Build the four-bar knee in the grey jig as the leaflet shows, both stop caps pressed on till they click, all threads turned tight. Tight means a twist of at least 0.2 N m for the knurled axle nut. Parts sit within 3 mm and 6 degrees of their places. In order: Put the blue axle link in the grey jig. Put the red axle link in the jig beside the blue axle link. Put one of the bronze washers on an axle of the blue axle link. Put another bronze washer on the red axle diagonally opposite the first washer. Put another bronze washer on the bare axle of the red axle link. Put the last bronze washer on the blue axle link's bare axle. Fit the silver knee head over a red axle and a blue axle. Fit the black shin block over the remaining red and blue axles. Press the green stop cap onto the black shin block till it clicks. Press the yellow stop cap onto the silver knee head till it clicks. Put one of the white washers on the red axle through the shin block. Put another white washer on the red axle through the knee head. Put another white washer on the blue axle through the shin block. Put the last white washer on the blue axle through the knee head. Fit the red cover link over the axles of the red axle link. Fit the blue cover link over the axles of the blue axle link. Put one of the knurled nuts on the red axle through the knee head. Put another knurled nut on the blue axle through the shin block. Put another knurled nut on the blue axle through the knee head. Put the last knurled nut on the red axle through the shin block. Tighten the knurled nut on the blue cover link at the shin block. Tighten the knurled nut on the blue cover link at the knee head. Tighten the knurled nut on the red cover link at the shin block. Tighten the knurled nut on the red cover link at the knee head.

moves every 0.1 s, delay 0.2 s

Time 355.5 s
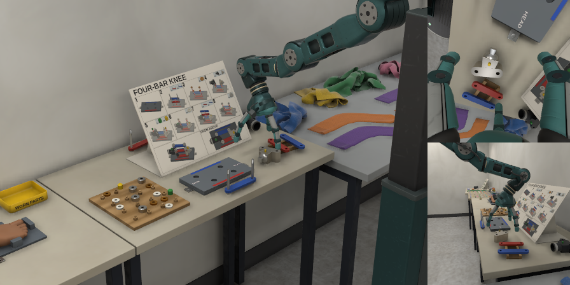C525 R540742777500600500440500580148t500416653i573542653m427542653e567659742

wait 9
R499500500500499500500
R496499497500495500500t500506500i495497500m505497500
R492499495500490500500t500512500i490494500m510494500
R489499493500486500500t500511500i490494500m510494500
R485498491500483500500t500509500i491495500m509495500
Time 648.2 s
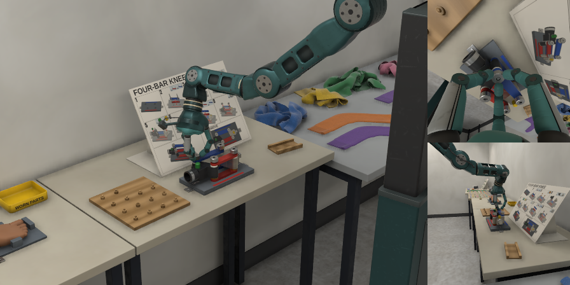C525 R486737738508599514546484587021t500481652i515509652m484509651e542666708

R500500500500541501500t500509496i490493494m510492494
R500500500500541501500t500510496i489492494m511491494
R500499500500541500500t500510495i488492493m511491493
R500499500500541500500i490493494m510492494
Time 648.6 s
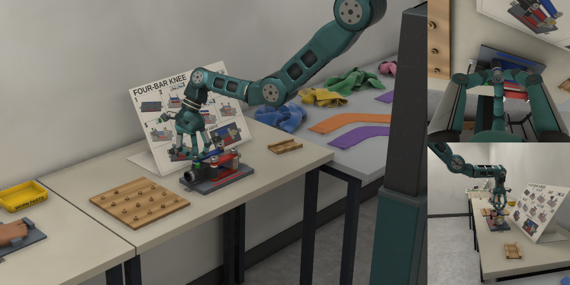C525 R486737738514599507588485546020t500481652i515509652m484509651e547671704

R500499500501538500500t500508496i491494495m508493495
R500499500501535500500t500507497i492494496m507493496
R500499500500528500500t500509496i490493494m509492495
R500499500500521500500t500510495i488492493m511491494
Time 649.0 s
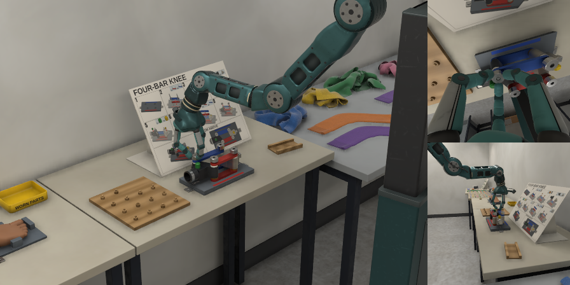C525 R486737738516599499598484491020t500481652i515509652m484509651e549674701

R500499500500511500500t500508497i492493496m507493496
Ri492494496m507493496
Ri492493496m507493496
Ri492493496m507493496
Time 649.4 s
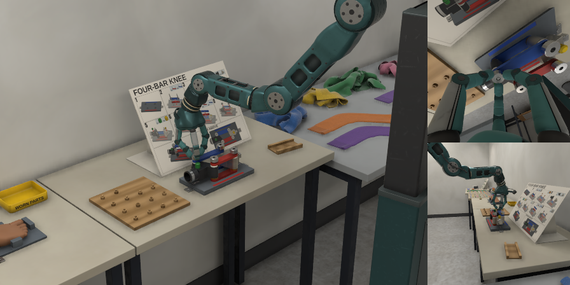C525 R486737738515599495593484466020t500481652i515509652m484509651e550675700

Ri492494495m507493496
Rt500507497i493494496m506493497
Ri493494496m506493497
Ri494494497m506493497
R500499499i494495497m506493497
Rt500506497i494495497m505494497
Ri494495497m505494497
Ri495495497m504494497
Rt500503499i497497499m502497499
Rt500501500i499500500m500500501
R500499500500499500500t500499500i501500500m499500500
Rt500499500i501501500m499501500
R500500499500494501500t500498499i502501499m498501499
R500499499501487503500t500497500i502501500m497501500
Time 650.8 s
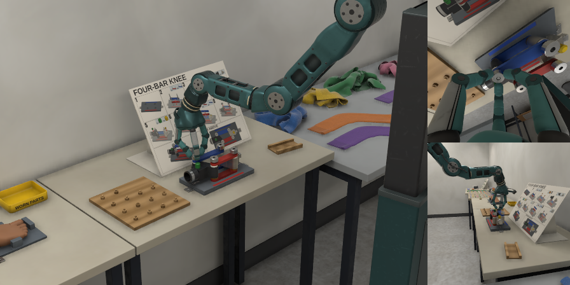C525 R486737738515599495593484467023t500479652i517510653m483510653e550675699

R501500500501477506500i502501500m497502500
R502501500500467508500i503502500
R502501500499459508500t500499500
R501501500499453508500t500499500m499501500
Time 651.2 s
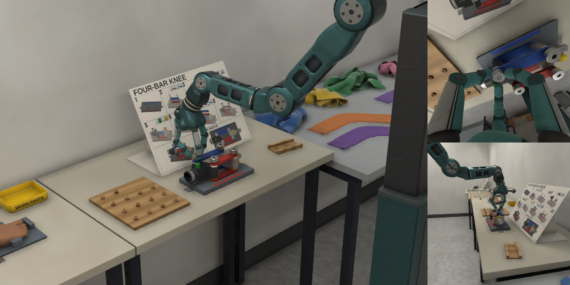C525 R486737738511599498598489485029t500476652i519511652m480511652e552676699

R500501501498450506500t500499500
R500501501499448502500
R499499501500450501500
R499500500500454500500i501500500
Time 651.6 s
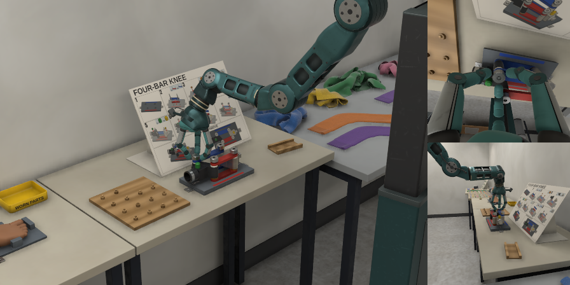C525 R487738738501600500587499549032t500475652i521512652m479512652e552674705

R499500500499462500500
R500500500499470500500
R501500500500480500500
hold
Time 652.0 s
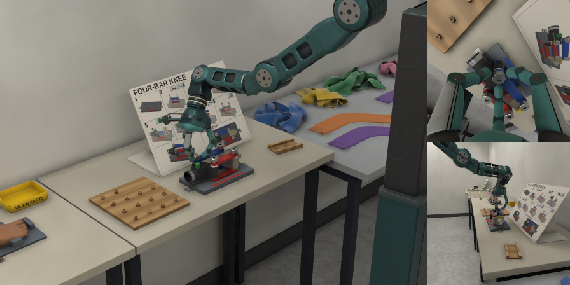C525 R486738738500600500538500592033t500475652i522513652m478512652e542661714

R501500500500498499500
R500500500
R500500500500500500500
hold
